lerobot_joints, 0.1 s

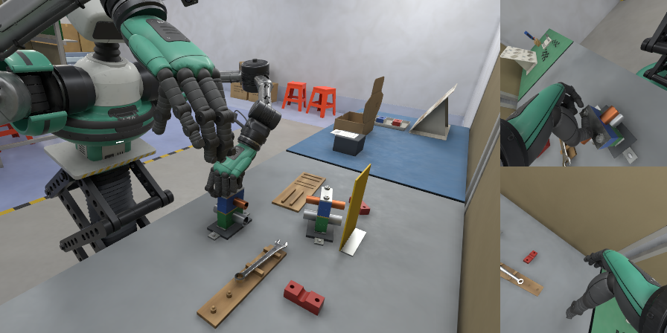R joints 113 43 -65 81 -110 93 -147, 631 -227 360, 0 0 -100, 100 0 0, 96, tips 15 -12 123, 21 106 124, 4 106 125, -13 107 122, -28 104 102. L joints 111 37 -103 95 126 -58 -56, 489 24 107, 0 1 -100, 20 98 1, 11, tips 17 -29 106, 18 -66 108, 6 -43 74, -10 -41 64, -21 -39 58. Torso joints 173. Base. Camera 889 -473 483, -51 76 -42, 81 58 6
{"right_j1.pos": 113.1, "right_j2.pos": 42.9, "right_j3.pos": -65.4, "right_j4.pos": 81.0, "right_j5.pos": -109.9, "right_j6.pos": 92.5, "right_j7.pos": -146.6, "right_grip.pos": 100, "right_thumb_x.pos": 15.0, "right_thumb_y.pos": -12.0, "right_thumb_z.pos": 123.1, "right_index_x.pos": 21.1, "right_index_y.pos": 105.7, "right_index_z.pos": 124.2, "right_middle_x.pos": 4.0, "right_middle_y.pos": 106.3, "right_middle_z.pos": 125.3, "right_ring_x.pos": -12.5, "right_ring_y.pos": 106.7, "right_ring_z.pos": 121.6, "right_little_x.pos": -28.1, "right_little_y.pos": 104.4, "right_little_z.pos": 102.2, "left_j1.pos": 110.7, "left_j2.pos": 37.1, "left_j3.pos": -103.5, "left_j4.pos": 94.8, "left_j5.pos": 125.9, "left_j6.pos": -57.5, "left_j7.pos": -55.9, "left_grip.pos": 11, "left_thumb_x.pos": 17.3, "left_thumb_y.pos": -28.6, "left_thumb_z.pos": 106.4, "left_index_x.pos": 17.7, "left_index_y.pos": -65.8, "left_index_z.pos": 108.3, "left_middle_x.pos": 6.2, "left_middle_y.pos": -43.3, "left_middle_z.pos": 73.8, "left_ring_x.pos": -10.0, "left_ring_y.pos": -40.9, "left_ring_z.pos": 64.3, "left_little_x.pos": -21.3, "left_little_y.pos": -38.8, "left_little_z.pos": 58.2, "t1.pos": 172.6, "forward.pos": 0.0, "left.pos": 0.0, "turn_left.pos": 0.0}

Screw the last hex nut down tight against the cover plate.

{"right_j1.pos": 113.1, "right_j2.pos": 42.9, "right_j3.pos": -65.4, "right_j4.pos": 80.9, "right_j5.pos": -109.9, "right_j6.pos": 92.5, "right_j7.pos": -146.7, "right_grip.pos": 100, "right_thumb_x.pos": 14.9, "right_thumb_y.pos": -12.0, "right_thumb_z.pos": 123.1, "right_index_x.pos": 21.1, "right_index_y.pos": 105.6, "right_index_z.pos": 124.3, "right_middle_x.pos": 3.9, "right_middle_y.pos": 106.3, "right_middle_z.pos": 125.3, "right_ring_x.pos": -12.6, "right_ring_y.pos": 106.7, "right_ring_z.pos": 121.6, "right_little_x.pos": -28.2, "right_little_y.pos": 104.3, "right_little_z.pos": 102.2, "left_j1.pos": 119.1, "left_j2.pos": 41.4, "left_j3.pos": -112.7, "left_j4.pos": 105.8, "left_j5.pos": 115.6, "left_j6.pos": -41.3, "left_j7.pos": -27.2, "left_grip.pos": 12, "left_thumb_x.pos": 17.3, "left_thumb_y.pos": -28.7, "left_thumb_z.pos": 106.4, "left_index_x.pos": 17.7, "left_index_y.pos": -65.6, "left_index_z.pos": 108.3, "left_middle_x.pos": 5.7, "left_middle_y.pos": -43.9, "left_middle_z.pos": 73.7, "left_ring_x.pos": -10.0, "left_ring_y.pos": -40.8, "left_ring_z.pos": 65.0, "left_little_x.pos": -21.3, "left_little_y.pos": -38.9, "left_little_z.pos": 59.6, "t1.pos": 172.4, "forward.pos": 0.1, "left.pos": -0.1, "turn_left.pos": 0.0}
